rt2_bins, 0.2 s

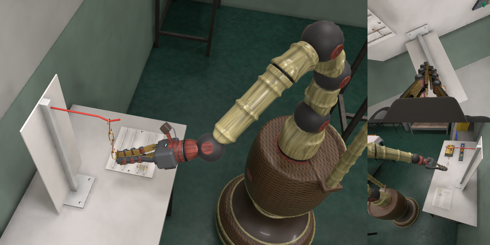R 742 124 235, 89 -26 -38, 40 85 35, 0. Base. Camera 737 744 1138, -18 -62 -76, -98 20 6

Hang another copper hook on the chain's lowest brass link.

0 129 129 128 128 128 128 255 128 128 128
